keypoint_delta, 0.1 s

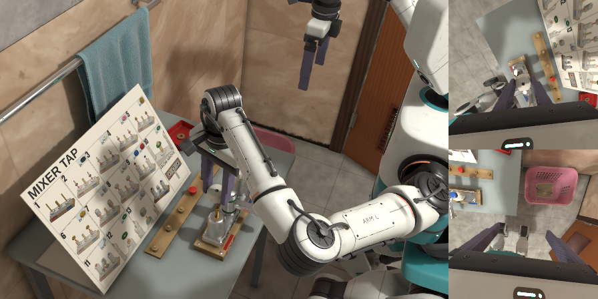R 267 673 1025, 0 100 0, 45 0 89, 128. L 17 774 675, -1 100 1, -78 -1 63, 43. Camera 942, 3 69 73, 100 -4 0

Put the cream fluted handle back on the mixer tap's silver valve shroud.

R500500500500501501500501501 L502507483510501493493499504
